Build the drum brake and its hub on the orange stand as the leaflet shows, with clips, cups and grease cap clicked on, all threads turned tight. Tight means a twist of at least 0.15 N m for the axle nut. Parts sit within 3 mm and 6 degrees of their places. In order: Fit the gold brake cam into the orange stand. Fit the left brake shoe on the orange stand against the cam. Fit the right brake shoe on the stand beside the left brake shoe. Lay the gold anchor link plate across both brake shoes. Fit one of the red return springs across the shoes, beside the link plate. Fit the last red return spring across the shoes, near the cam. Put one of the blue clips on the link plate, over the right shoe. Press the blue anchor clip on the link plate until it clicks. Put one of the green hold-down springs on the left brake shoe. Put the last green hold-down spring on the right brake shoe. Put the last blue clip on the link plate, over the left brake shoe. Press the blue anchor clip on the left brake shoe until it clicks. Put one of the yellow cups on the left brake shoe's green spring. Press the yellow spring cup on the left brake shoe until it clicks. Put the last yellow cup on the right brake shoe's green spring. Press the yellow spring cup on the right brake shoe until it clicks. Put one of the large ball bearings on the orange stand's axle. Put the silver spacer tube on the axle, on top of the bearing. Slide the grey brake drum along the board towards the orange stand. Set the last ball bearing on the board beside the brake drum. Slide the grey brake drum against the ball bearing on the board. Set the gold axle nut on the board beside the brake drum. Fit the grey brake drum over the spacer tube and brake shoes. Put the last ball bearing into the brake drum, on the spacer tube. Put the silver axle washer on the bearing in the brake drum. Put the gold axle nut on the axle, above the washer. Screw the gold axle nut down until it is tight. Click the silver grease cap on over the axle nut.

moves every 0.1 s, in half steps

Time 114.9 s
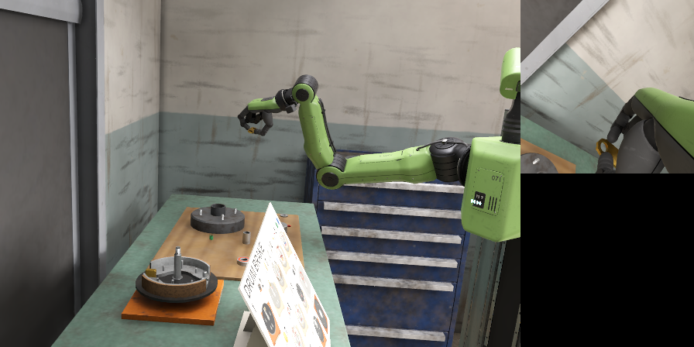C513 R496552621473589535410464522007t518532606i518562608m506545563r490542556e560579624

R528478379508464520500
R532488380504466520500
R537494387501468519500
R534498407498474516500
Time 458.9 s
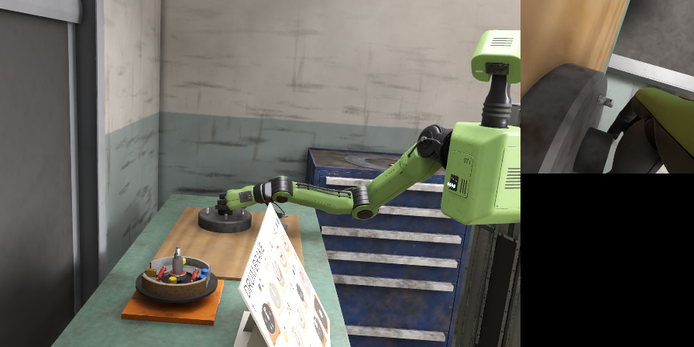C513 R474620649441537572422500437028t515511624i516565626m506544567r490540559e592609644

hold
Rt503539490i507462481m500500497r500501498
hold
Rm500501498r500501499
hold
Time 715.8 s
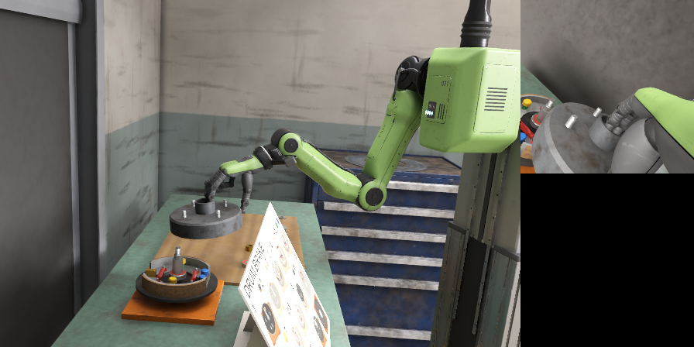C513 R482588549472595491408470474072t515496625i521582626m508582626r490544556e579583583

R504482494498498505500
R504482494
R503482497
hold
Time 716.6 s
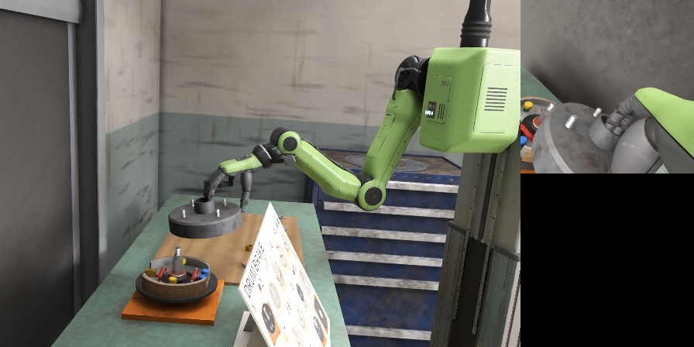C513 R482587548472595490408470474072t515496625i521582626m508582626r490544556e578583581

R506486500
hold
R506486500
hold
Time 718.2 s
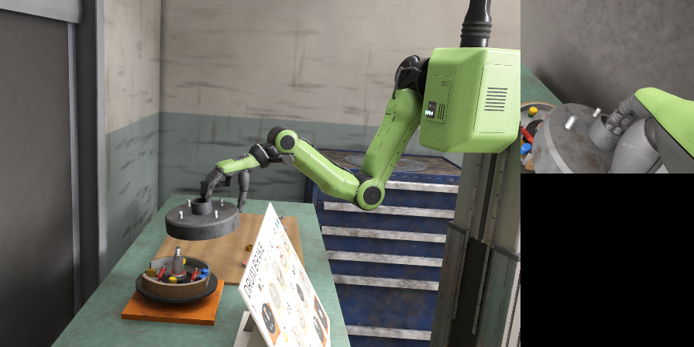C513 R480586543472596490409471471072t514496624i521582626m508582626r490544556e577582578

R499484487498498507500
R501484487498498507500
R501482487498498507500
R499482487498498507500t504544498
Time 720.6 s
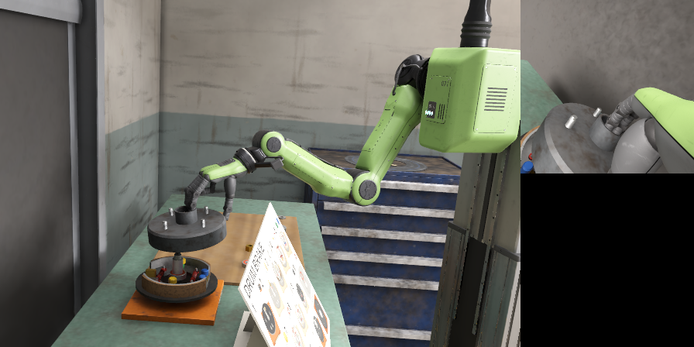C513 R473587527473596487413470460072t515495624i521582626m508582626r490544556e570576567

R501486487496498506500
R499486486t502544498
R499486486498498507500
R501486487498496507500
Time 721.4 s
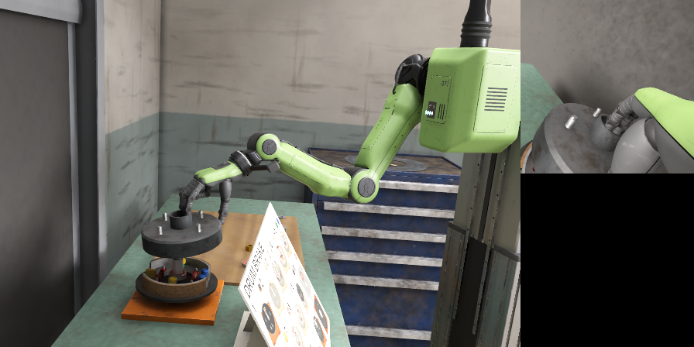C513 R471588521474596486414470458072t515495624i521582626m508582626r490544556e568574564

R499486487
R501484487497498508500
R503484490
R503484492
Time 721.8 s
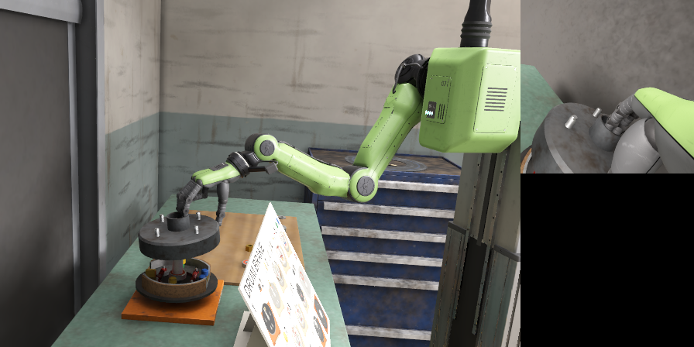C513 R470588519474595486415470457072t515495624i521582626m508582626r490544556e567573563

R504486494
R505484496498500505500
R506484498
hold
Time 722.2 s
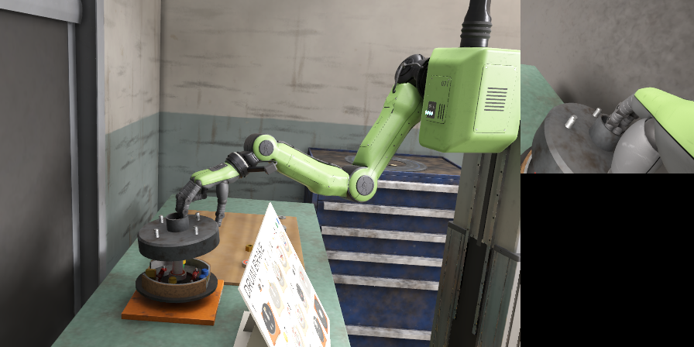C513 R470588519474596486415470456072t515495624i521582626m508582626r490544556e567573562

hold
hold
hold
R506482498
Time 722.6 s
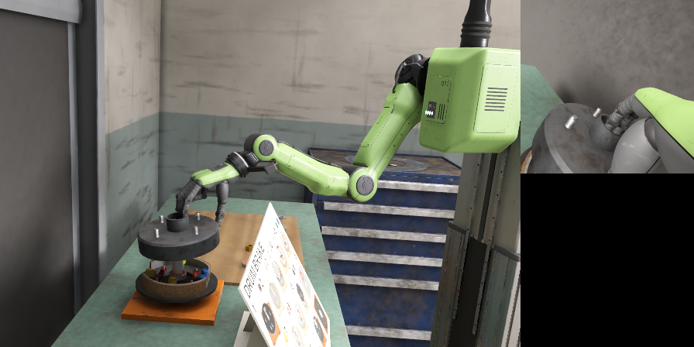C513 R470588519474596486415470456072t515495624i521582626m508582626r490544556e567573562

hold
hold
hold
R507486497
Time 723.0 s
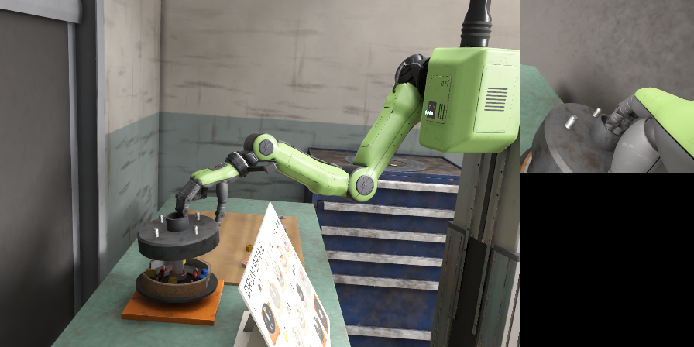C513 R470588519474596485415470456072t515495624i521582626m508582626r490544556e567573562

R507486497496500506500
R506488500
R506490500
R506494500
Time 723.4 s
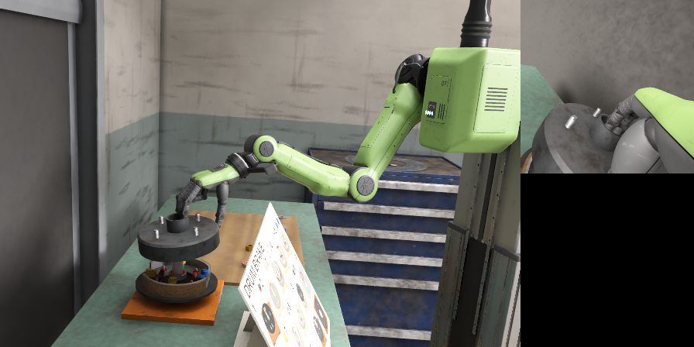C513 R470588518474595485415470457072t515495624i521582626m508582626r490544556e567573562

R506496500
R506496500497500508500
R506498500
R507498497
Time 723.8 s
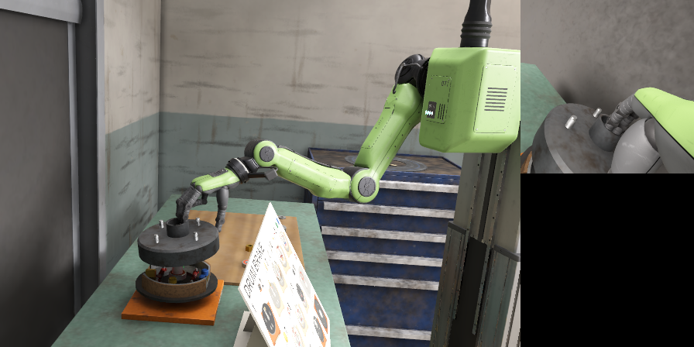C513 R470592518473595485415470457072t515495624i521582626m508582626r490544556e568574563

R506496498496500506500
R506496498
R506498500497502508500
R506498500
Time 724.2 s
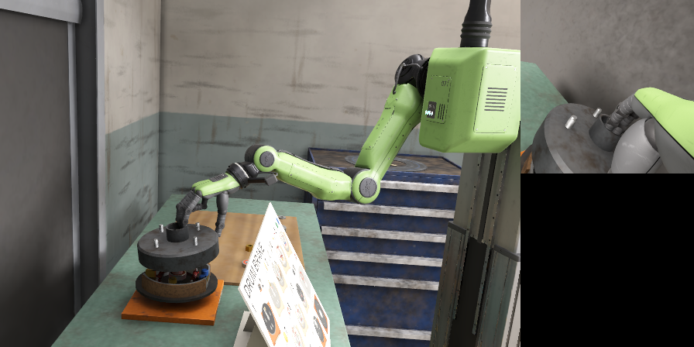C513 R470594518473595485415469458072t515495624i521582626m508582626r490544556e569574563

R506498500497500508500
R506498500495500509500
R508498499
R506498500497500508500
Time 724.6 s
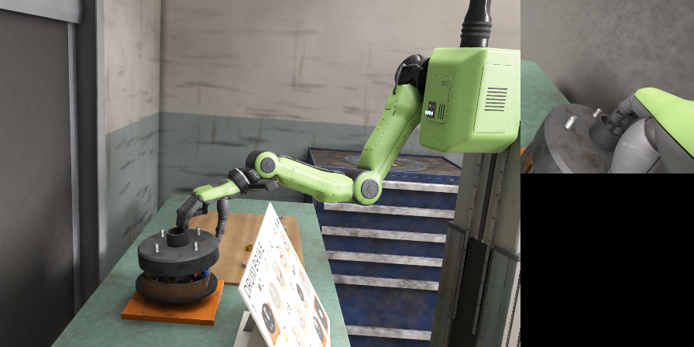C513 R470597518472595484415468458072t515495624i521582626m508582626r490544556e570575564

R506496498497500508500
R506498498495500509500
R506496498
R506494500497500508500
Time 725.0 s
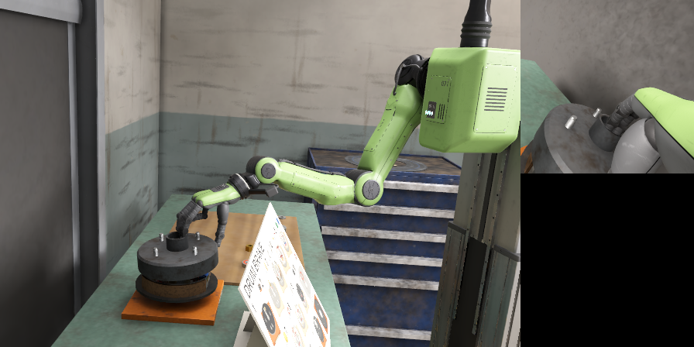C513 R470600518471594484415466459072t515495624i521582626m508582626r490544556e571576564

R506490500497500508500
R506488500
R506488500
hold
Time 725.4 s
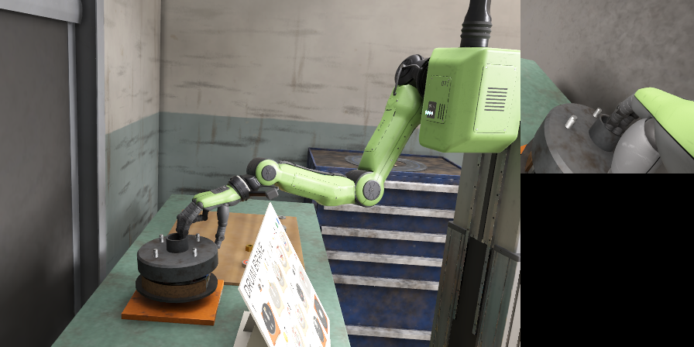C513 R470601518470594484415466459072t515495624i521582626m508582626r490544556e572576564

hold
hold
R506484498497500508500
hold
R506486498
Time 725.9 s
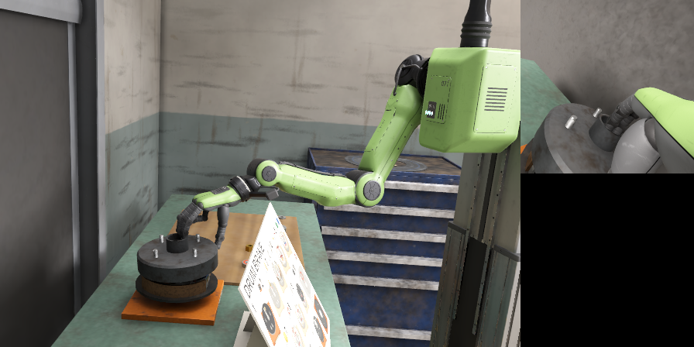C513 R470601518469594484416465459072t515495624i521582626m508582626r490544556e572576564

R506488498495500509500
R506488500
R506490500495500509500
R506490500
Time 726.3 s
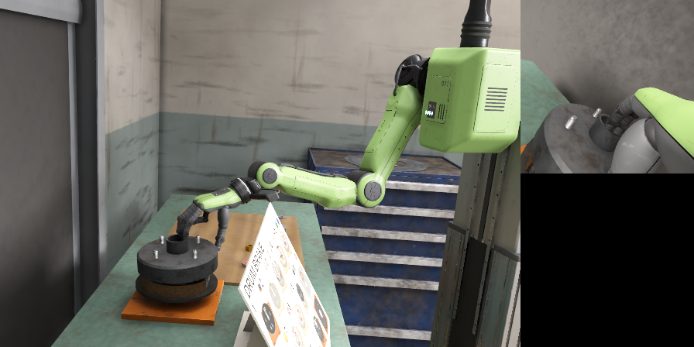C513 R470602518468593483416464460072t515495624i521582626m508582626r490544556e573577564

R506492500495500509500
R506492500495500509500
R506492498
R506490498497500508500
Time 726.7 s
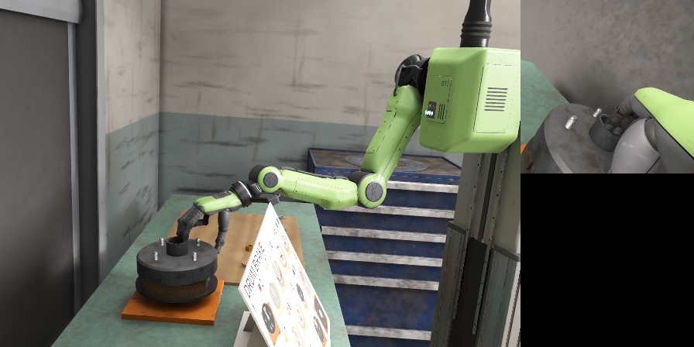C513 R470603518467593482416462461072t515495624i521582626m508582626r490544556e574577565

R506490500
R506490500497500508500
R506490500
R506488498
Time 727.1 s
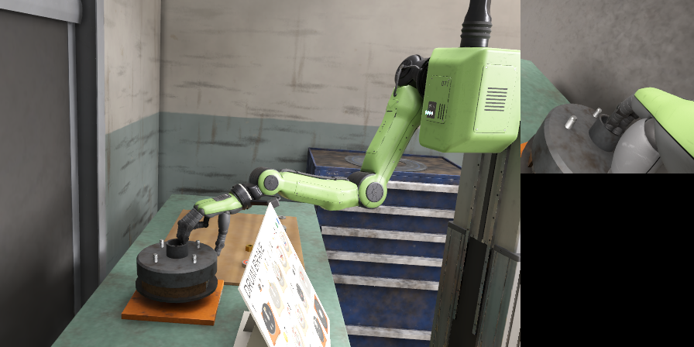C513 R470605518466592482416462461072t515495624i521582626m508582626r490544556e574577565

hold
R506486498
hold
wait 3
R506486498
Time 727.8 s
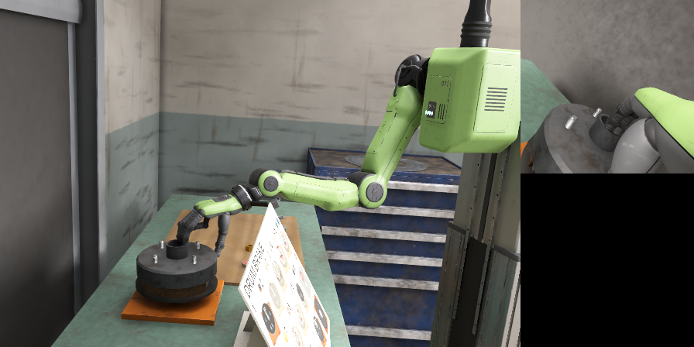C513 R470605518466592482416462461072t515495624i521582626m508582626r490544556e574578565

R508486499497500508500
R508488499
R506488500
R506490498497500508500
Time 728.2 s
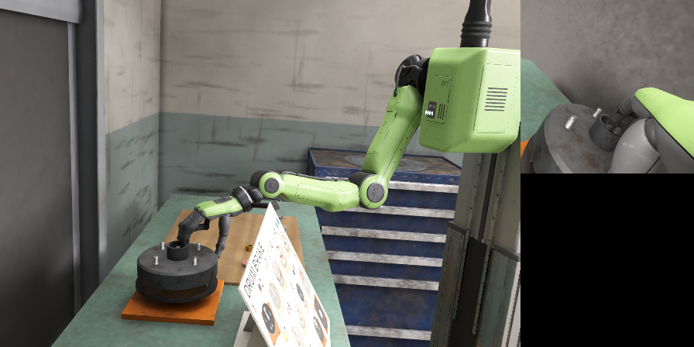C513 R470606518465592482416461461072t515495624i521582626m508582626r490544556e575578565

R506490498
R507490497
R506490500495500509500
R506490500
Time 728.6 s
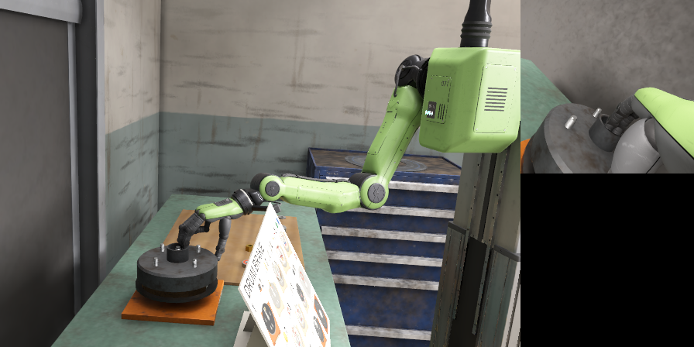C513 R471608518465592481417460462072t515495624i521582626m508582626r490544556e575578565

R506492500
R506492498
R506492498
R506490498
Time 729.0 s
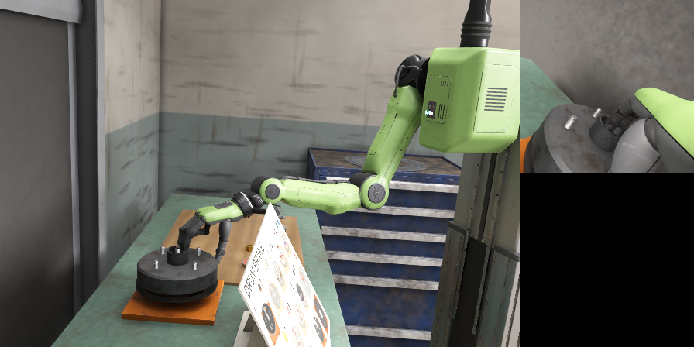C513 R471609518464591481417460462072t515495624i521582626m508582626r490544556e576578565

R506488500497500508500
hold
R506488498
hold
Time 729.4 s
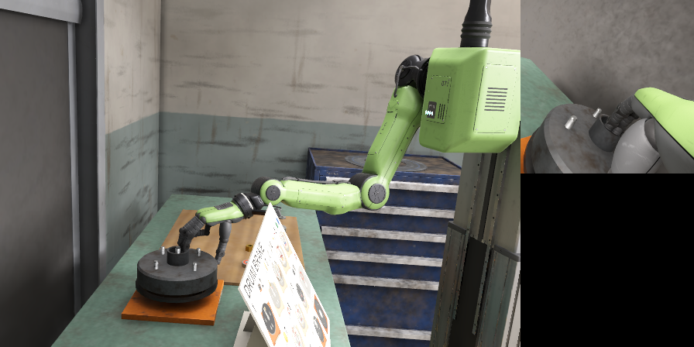C513 R471610518463591481417459462072t515495624i521582626m508582626r490544556e576578566

hold
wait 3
R506488498
hold
R506490498
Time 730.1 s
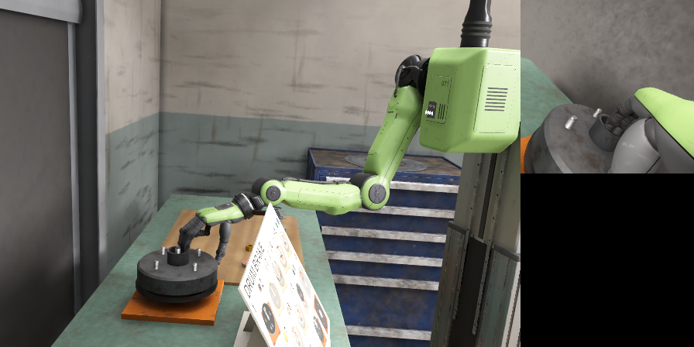C513 R471610518463591481417459463072t515495624i521582626m508582626r490544556e576579566

R505492496
R505492496
R505494496
R503494497497500503500
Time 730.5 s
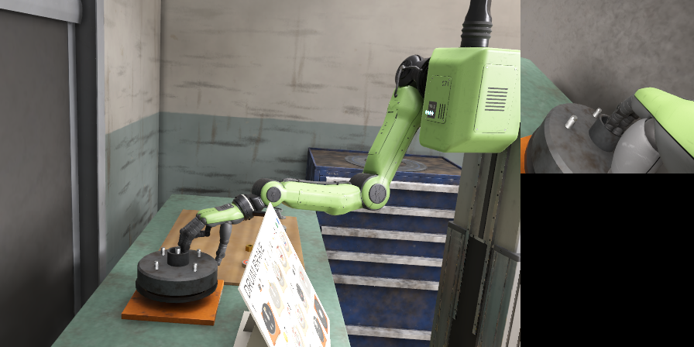C513 R471610518463591481417458463072t515495624i521582626m507582626r490544556e576579566

R503494497
R505492496
R505490496
hold
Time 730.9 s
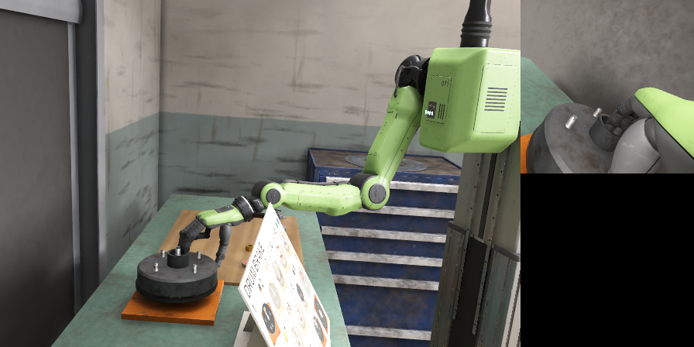C513 R471611518463591481417458464072t515495624i521582626m507582626r490544556e576579566

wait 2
Rt501535500i501488498m499488496
Rt501526501i502492499m499492497
Rt501519502i502496499m499495498
Rt500515502i502497500m499497499
R505486496t500512502i502499500m499499499
R505482496t500510502m500500499
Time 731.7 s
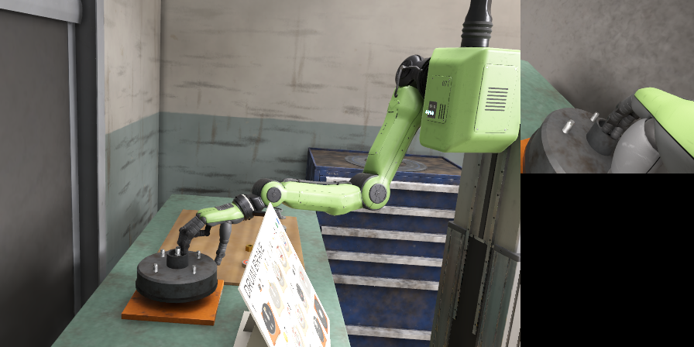C513 R471609518461590480418456464072t515495624i523582626m507582626r490544556e576579566

R506488498t500509502i501500500r500499501
R504508499504498494500t500504500i500499500m500499500r500499502
R502502499t500500499i500500499r500499502
R501484502t500498499i500502500m499502500r500499503
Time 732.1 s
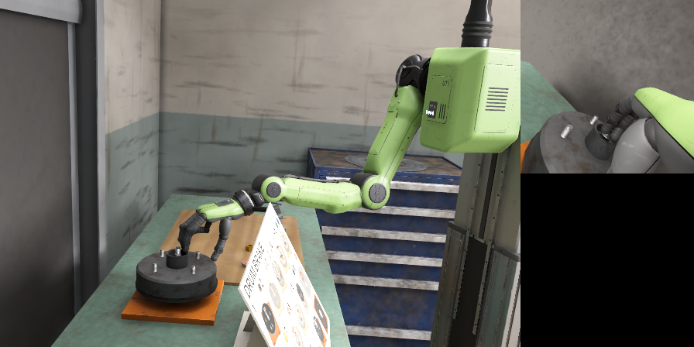C513 R471607518463591481417458463063t515503625i523581625m507581625r490542557e576578565

R503474501t500499499r500499503
R502470499r500499503
R502474499t500502499i500502500m500503500r500499507
R500478500500500500500t500504500i500501500r500499506
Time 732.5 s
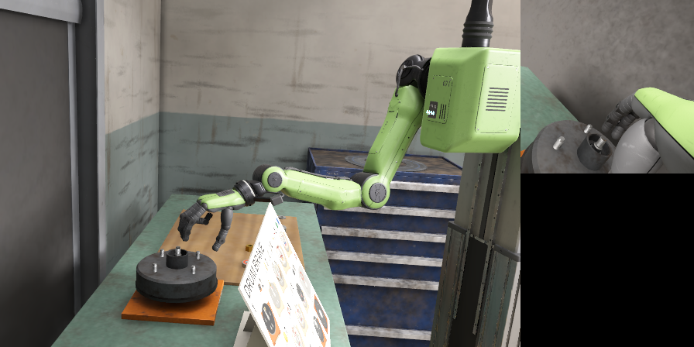C513 R471601518463591480417458462066t515503624i524585625m506584625r490541564e575578565

R500488500t500505500
Rt500503500i500499500m500499500
Rt500502500r500500498
Rt500502500r500500499
Ri500501500m500501500r500500501
Rt500501500r500500501
hold
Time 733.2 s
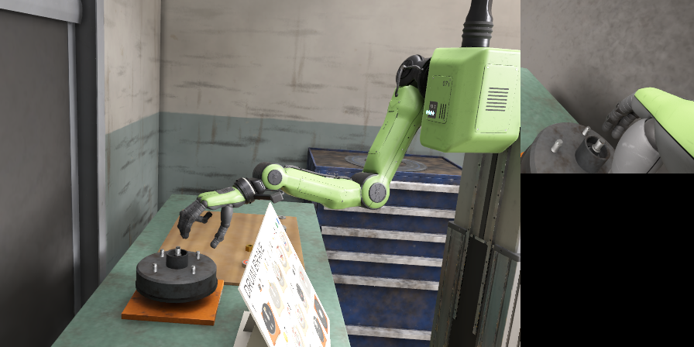C513 R471600518463591480417458462062t515508624i524585625m506585625r490540566e575578564

R498504501
R496504500
hold
R498500501
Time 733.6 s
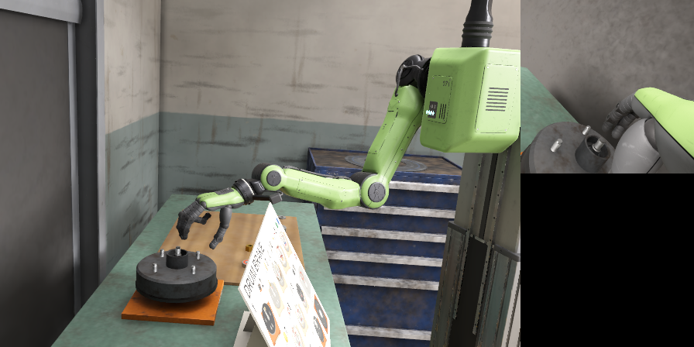C513 R470600518463591480417458462062t515508624i524585625m506585625r490540566e575578564

hold
Rt500501500i500499500m500499500
R511508523502502493500t500505500i500495500m500495500
R524520561504508483500
R538528590506514478500t499500500i501500500m500499500
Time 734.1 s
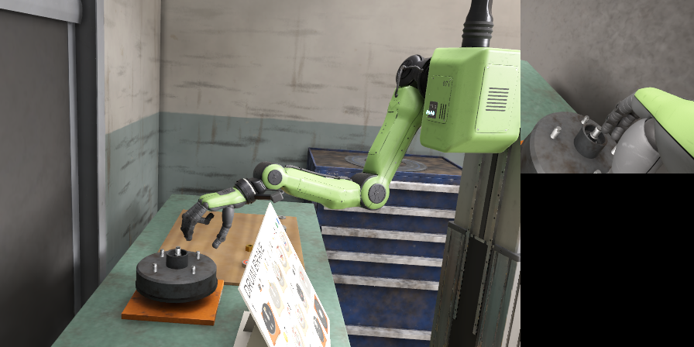C513 R472602522466592482415462463056t515511624i524582625m506582625r490540566e576579568

R550530605507516474500t500503500i500499500m500499500r500500499
R559530606509518473500t500502500i500498500m500499500r500500501
R563530604511518472500r500500499
R568536602511518474500t500502500i500498500m500498500r500500498
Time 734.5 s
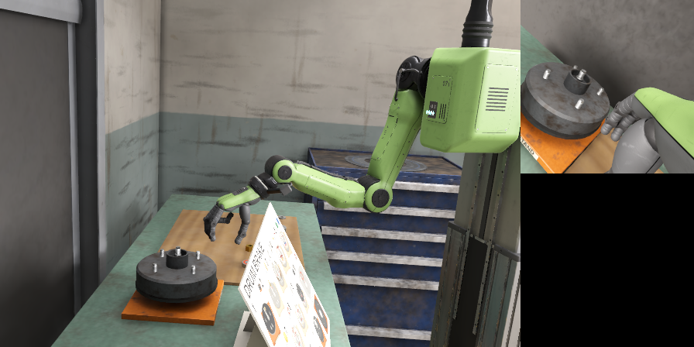C513 R486609547485599492405483474052t515514624i524580626m506580625r490540566e583584581

R571542599511518474500t500501500i500499500m500499500r500500501
R559548578509516479500i500501500r500500501
R539554551507510486500t500499500i500501500
R521544526
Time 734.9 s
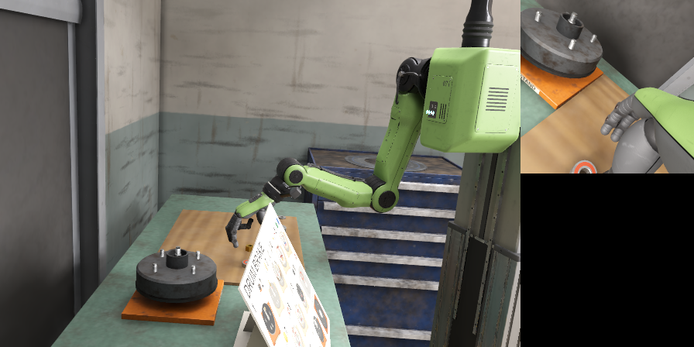C513 R498618563498600498401498484050t515515624i524580626m506579625r490540566e591587593

R507520508
hold
hold
R502524499500498500500
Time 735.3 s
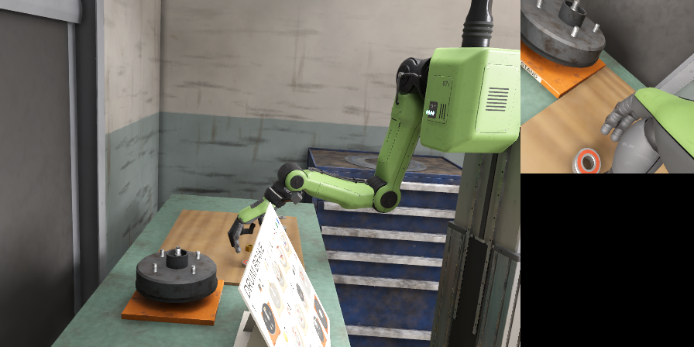C513 R500622565500600500401500485051t515514624i524580626m506579625r490540566e592587594

R502548495500496500500
R502548495
R501534497
R502518499
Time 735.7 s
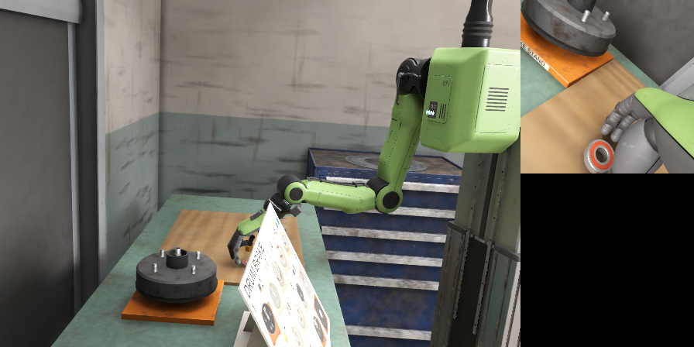C513 R500631564500600500401500483051t515514624i524580626m506579625r490540566e593587593

hold
hold
Rt500504500i500496500m500496500
Rt500507500i500493500m500493500
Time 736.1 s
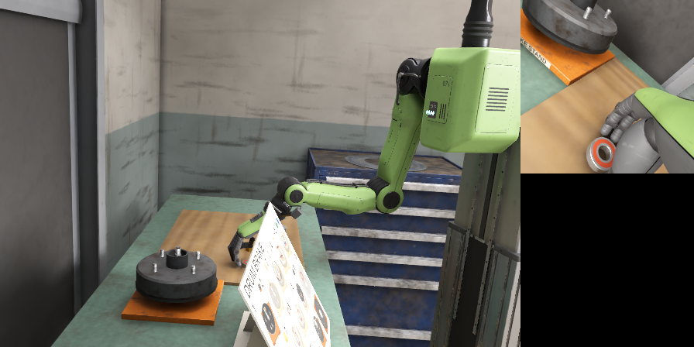C513 R501632564500600500401500483047t515516625i524578626m506577625r490540566e594587593

Rt500510499i500495499m500496499r500500499
Rt500502500i500497500m500498500r500500501
Rt500503500i500495500m500496500
Rt500503500i500496500r500500501
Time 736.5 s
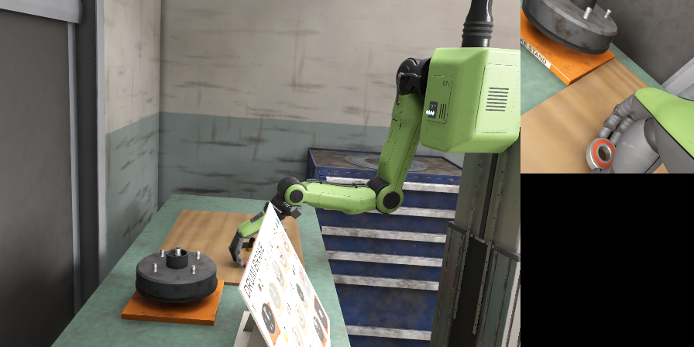C513 R501632564500600500401500483036t515521624i524572625m506572625r490540567e594587593

Rt500505499i500498499m500498499r500500499
Rt501518495i499493498m500493497r500500497
Rt503529491i498487497m500488496
Rt503527492r500500497
Ri498486497m500486496r500500497
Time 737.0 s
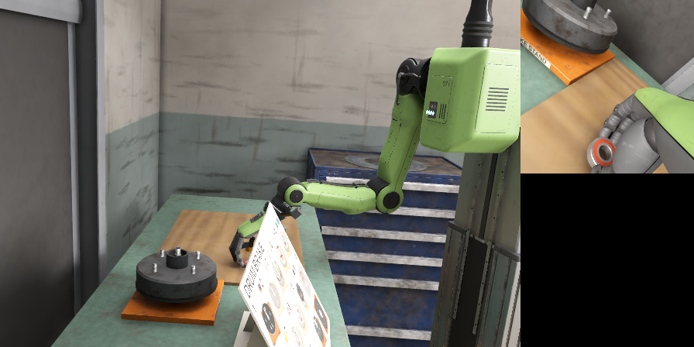C513 R501632564500600500401500483032t515525624i524571625m506572625r490540563e594587593

Rt502523493m500487496r500500497
Rt502521494i499488497m500489496r500500497
R500496500t501517496i499492499m500492498r500500497
R498482501t501515497m500493498
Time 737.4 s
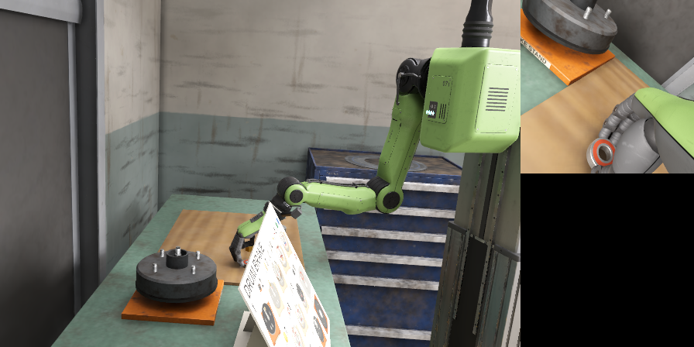C513 R501632564500600500401500483032t515524624i524571625m506571625r490541559e594587593

R497460499t501513497i499493499r500501497
R489432494t501512497i499494498m500494498
R479408489499502498500t501510498i499495499m500495499
R461400479499500498500t501509498r500501499
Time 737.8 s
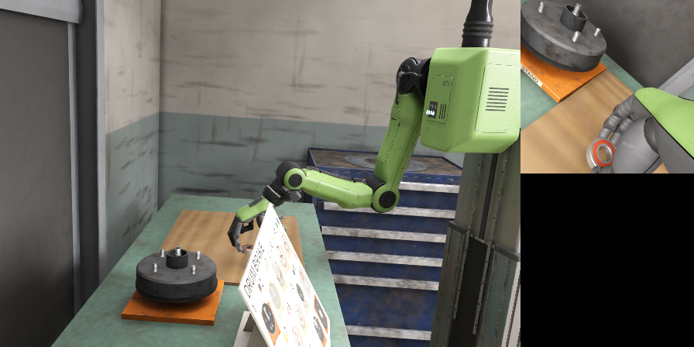C513 R498618563500600500401500484033t515523624i524571625m506572625r490541557e589586592

R447406465499496498500t501511498r500502499
R435424448499492498500t501512498i500494499m500494498
R423444436499488498500
R419464425497486499500t501511498
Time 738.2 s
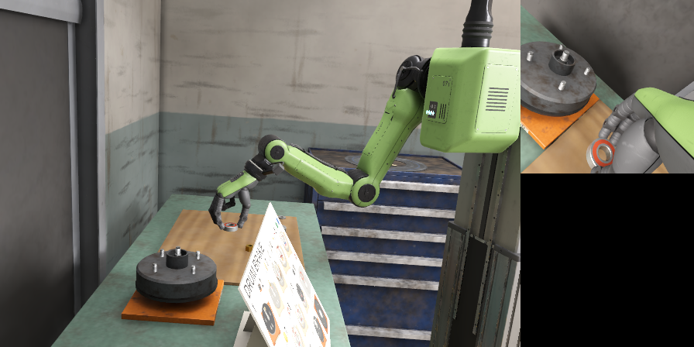C513 R484602553501600499402501478033t515523624i524571626m506572625r490543555e571580582

R419478416497484499500
R425486409498480501500t501510498i499495499
R432488404499478503500m500495499
R443486398499476503500t500509498
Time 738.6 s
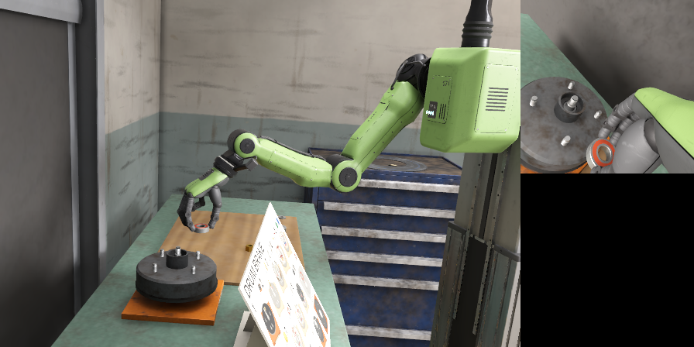C513 R468598533502600499406502465033t515523624i524571625m506572625r490543555e555567569

R453484396501476504500
R467492412501480504500
R481500436501484504500t501509498i499496499
R491502467
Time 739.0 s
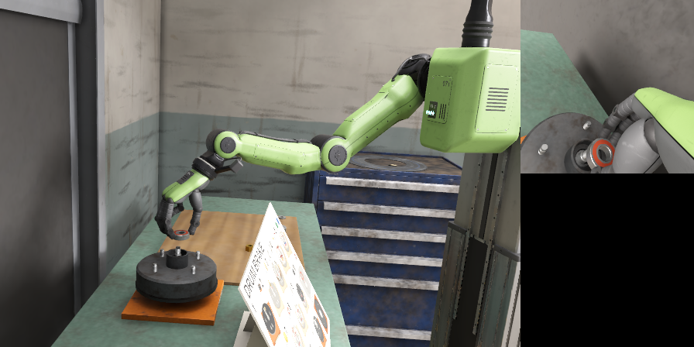C513 R460596515501600500413501451033t515523624i524571625m506572625r490543555e546552558

R497500488499498503500t501510498
Rt501511498i499495499
Rt501512498i499494499m500494498
R502502499
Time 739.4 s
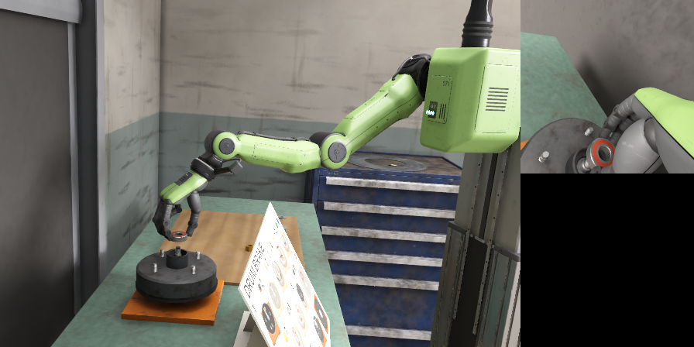C513 R459596513500600500414500450033t515523624i524571625m506572625r490543555e546552558

R500510500501498502500
R499518498
R498516501501498502500
R498510501t501510498i500495499
